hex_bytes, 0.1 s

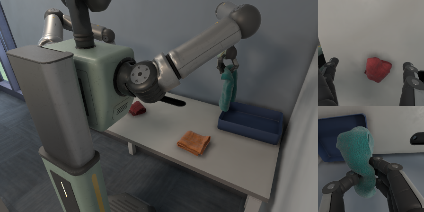R 341 418 1027, 13 97 18, -86 2 50, 9, tips 0 -23 144, 23 -4 144, 0 4 147, -23 -2 145. L -274 571 1174, 0 100 0, 58 0 81, 126, tips 0 76 145, 23 -103 129, 0 -74 147, -23 -100 131. Base. Camera 726, -1 52 85, 100 1 0

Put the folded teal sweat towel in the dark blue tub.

7E06D78208387F1804FFF800800800800800800800800800800800800800800800800800800000800800800800800800800800800800800800800800800
